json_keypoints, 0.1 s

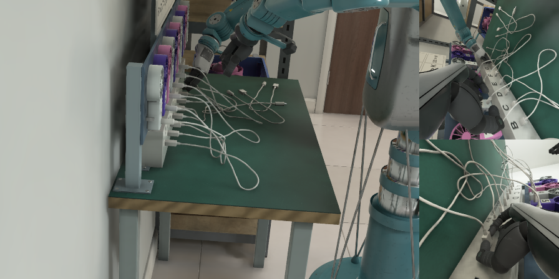R 653 -139 42, 55 12 -82, -20 98 1, 5, tips 19 32 107, 19 60 108, 7 45 62. L 497 191 201, 48 12 -87, -22 97 1, 18, tips 17 -24 106, 17 -70 108, 7 -44 75. Base. Camera 309 1539 605, 14 -91 -39, -98 -18 6
{"right": {"points": [586.8, -153.6, 140.5, 655.7, -151.5, 41.5, 650.7, -126.7, 41.7], "thumb": [19.2, 32.2, 106.6], "index": [18.9, 59.7, 107.6], "middle": [6.7, 45.3, 62.4]}, "left": {"points": [439.5, 176.9, 305.2, 493.2, 209.4, 201.2, 501.6, 172.6, 200.9], "thumb": [17.4, -24.2, 106.5], "index": [17.3, -70.0, 107.7], "middle": [6.5, -43.8, 74.7]}, "base": [0.0, 0.0, 0.000]}

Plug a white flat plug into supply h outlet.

{"right": {"points": [595.4, -153.3, 141.1, 664.2, -149.0, 42.3, 660.3, -129.4, 42.4], "thumb": [19.1, 48.7, 97.6], "index": [21.8, 43.2, 97.6], "middle": [6.8, 45.3, 62.3]}, "left": {"points": [440.3, 177.1, 304.8, 493.9, 209.5, 200.8, 502.3, 172.9, 200.5], "thumb": [17.3, -24.0, 106.5], "index": [17.3, -69.9, 107.6], "middle": [6.5, -43.8, 74.8]}, "base": [0.2, 0.0, 0.000]}
